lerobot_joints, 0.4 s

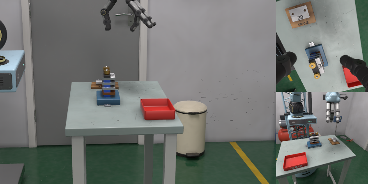R joints -23 11 1 111 0 57 46, 570 219 281, 1 0 -100, 92 -38 1, 81, tips 0 -60 176, 30 124 158, 0 44 178, -30 124 158. Torso joints 499. Camera 361 -1657 533, 14 95 -27, 99 -14 1
{"j1.pos": -22.7, "j2.pos": 11.3, "j3.pos": 0.6, "j4.pos": 111.3, "j5.pos": -0.1, "j6.pos": 56.8, "j7.pos": 45.7, "grip.pos": 53, "thumb_x.pos": 0.0, "thumb_y.pos": -60.1, "thumb_z.pos": 176.0, "index_x.pos": 30.3, "index_y.pos": 123.8, "index_z.pos": 157.8, "middle_x.pos": 0.0, "middle_y.pos": 44.3, "middle_z.pos": 177.7, "ring_x.pos": -30.3, "ring_y.pos": 123.8, "ring_z.pos": 157.8, "t1.pos": 499.4}

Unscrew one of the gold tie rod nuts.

{"j1.pos": -23.6, "j2.pos": 8.9, "j3.pos": -4.9, "j4.pos": 117.9, "j5.pos": 0.8, "j6.pos": 53.0, "j7.pos": 77.2, "grip.pos": 35, "thumb_x.pos": 0.0, "thumb_y.pos": -45.7, "thumb_z.pos": 176.0, "index_x.pos": 30.3, "index_y.pos": 124.7, "index_z.pos": 157.3, "middle_x.pos": 0.0, "middle_y.pos": 29.4, "middle_z.pos": 177.8, "ring_x.pos": -30.3, "ring_y.pos": 124.7, "ring_z.pos": 157.3, "t1.pos": 499.4}
